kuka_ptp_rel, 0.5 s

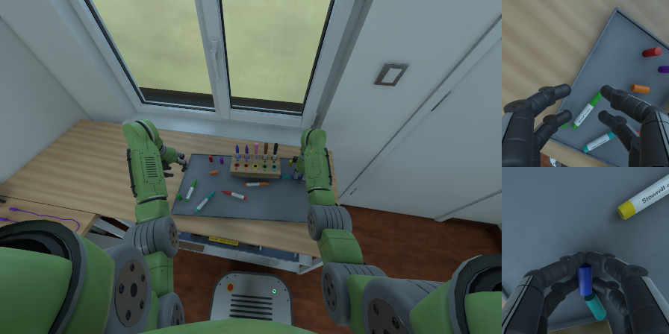R joints 0 16 41 45 135 127 -31, 594 -195 30, 0 0 -100, -97 25 0, 0, tips 19 -6 146, 18 7 146, -18 14 146, -18 -16 146. L joints 23 -16 87 42 140 127 -126, 525 360 139, 21 0 -98, 49 -87 11, 35, tips 18 25 147, 18 -25 147, -18 -25 147, -18 25 147. Torso joints 635. Base. Camera 108 6 734, 60 4 -80, 7 -100 0

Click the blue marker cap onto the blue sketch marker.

R: PTP_REL {A1 -15.72, A2 -6.48, A3 8.76, A4 4.89, A5 -18.81, A6 -2.57, A7 -4.34}
R: SET_thumb({thumb_x 0.0, thumb_y 1.5, thumb_z -0.5})
R: SET_middle({middle_x 0.0, middle_y -1.3, middle_z 0.3})
L: GRIP(34.9)
